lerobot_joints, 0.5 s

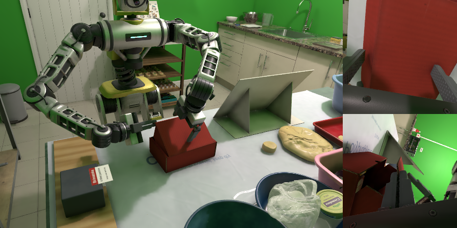R joints 38 46 -61 87 -35 63 -43, 395 -69 125, -17 98 -11, -54 0 84, 2. L joints 91 0 -113 47 -55 94 -48, 465 21 129, -45 1 -89, 89 -1 -45, 110. Torso joints 416. Base. Camera 1112 -415 606, -75 45 -48, 49 87 3
{"right_j1.pos": 38.2, "right_j2.pos": 45.5, "right_j3.pos": -60.5, "right_j4.pos": 87.0, "right_j5.pos": -34.8, "right_j6.pos": 63.2, "right_j7.pos": -42.7, "right_grip.pos": 2, "left_j1.pos": 91.2, "left_j2.pos": -0.3, "left_j3.pos": -113.1, "left_j4.pos": 47.1, "left_j5.pos": -54.6, "left_j6.pos": 93.9, "left_j7.pos": -47.8, "left_grip.pos": 100, "t1.pos": 415.5, "forward.pos": 0.0, "left.pos": 0.0, "turn_left.pos": 0.0}

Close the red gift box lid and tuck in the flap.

{"right_j1.pos": 37.5, "right_j2.pos": 44.9, "right_j3.pos": -57.8, "right_j4.pos": 87.1, "right_j5.pos": -39.0, "right_j6.pos": 61.9, "right_j7.pos": -54.2, "right_grip.pos": 14, "left_j1.pos": 95.9, "left_j2.pos": 6.3, "left_j3.pos": -115.0, "left_j4.pos": 66.7, "left_j5.pos": -61.4, "left_j6.pos": 79.5, "left_j7.pos": -37.7, "left_grip.pos": 100, "t1.pos": 415.3, "forward.pos": -0.1, "left.pos": -0.1, "turn_left.pos": 0.0}
